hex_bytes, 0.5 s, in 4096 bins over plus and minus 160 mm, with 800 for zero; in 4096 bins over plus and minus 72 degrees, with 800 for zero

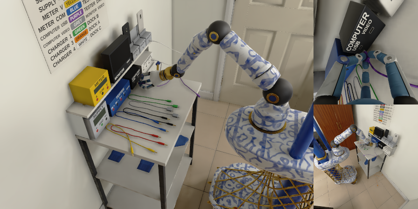R -124 885 1165, -80 51 31, 48 86 -16, 8, tips 0 -7 145, 13 7 146, -13 7 146. Base. Camera 1749, -3 67 74, 100 4 0

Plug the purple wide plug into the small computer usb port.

7FE7F781680B80A805FFF800800800800800800800800800800800800
